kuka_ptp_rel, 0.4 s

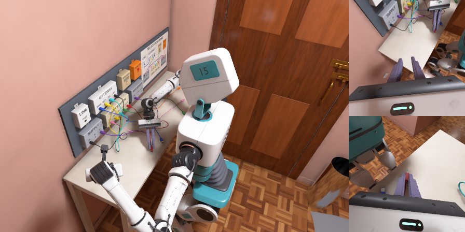R joints 93 28 -102 103 -53 58 -66, 326 44 29, -39 51 -76, 80 61 0, 12. L joints 137 103 -93 109 -61 104 -30, 330 419 234, 38 -45 -81, -77 -64 0, 31. Torso joints 246. Base. Camera -147 877 1117, 29 -70 -66, -90 -43 6

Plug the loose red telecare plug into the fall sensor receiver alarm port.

R: PTP_REL {A1 7.34, A2 8.32, A3 2.15, A4 6.63, A5 2.88, A6 0.86, A7 7.89}
R: GRIP(0.0)
L: PTP_REL {A1 0.00, A2 -0.04, A3 0.01, A4 0.06, A5 0.01, A6 -0.02, A7 0.08}
